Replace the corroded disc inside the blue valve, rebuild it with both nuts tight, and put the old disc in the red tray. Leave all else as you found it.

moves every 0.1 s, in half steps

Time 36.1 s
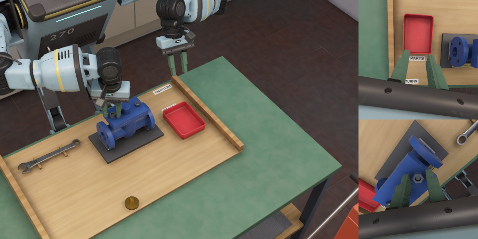C549 R465796509500600500400500502028e389749502 L518784547516592464409500458030e548766625

R500500500500606500500
R500500500500598500500
R500500500500560500500
R500500500500522500500
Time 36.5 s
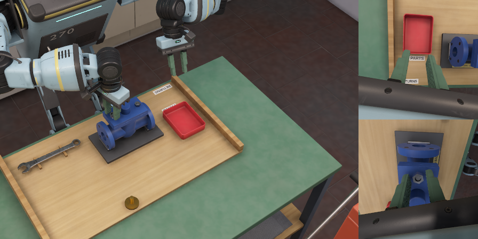C549 R465796509500600500423500564028e389748503 L518784547516592464409500458030e548766625

hold
hold
R500500500500498500473
hold
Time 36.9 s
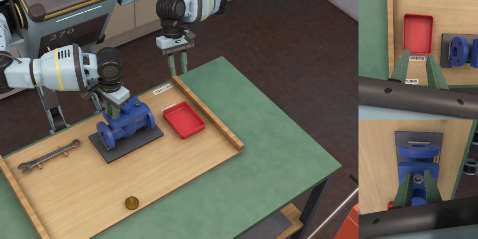C549 R465796509500600500423500564017e389748503 L518784547516592464409500458030e548766625

hold
hold
R500500500500494500500
R500500500500454500500
